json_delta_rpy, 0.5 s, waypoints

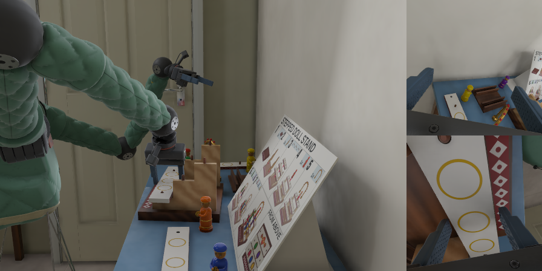R 466 -367 75, 16 30 -94, -88 48 0, 67. L 750 26 324, 56 -79 -26, -79 -60 15, 110. Camera 118 -1446 468, 38 90 -22, 92 -39 -1

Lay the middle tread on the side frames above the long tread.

{"right": {"position": {"x": -5.1, "y": -11.1, "z": 39.0}, "rotation": {"roll": -0.5, "pitch": -0.1, "yaw": 0.3}}, "left": {"position": {"x": 0.3, "y": -0.3, "z": -0.6}}}
